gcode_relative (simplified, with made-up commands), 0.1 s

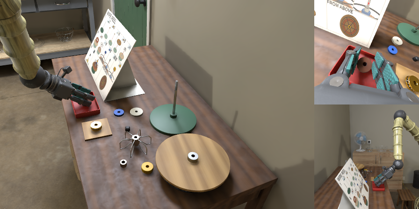R 819 0 49, 74 -20 -64, -26 -97 0, 41. Camera 360 -819 697, 59 54 -60, 70 -72 4

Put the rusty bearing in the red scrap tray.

G91 G1 X-0.2 Y0.1 Z-3.4 A0.0 B0.0 C0.2 S31.8
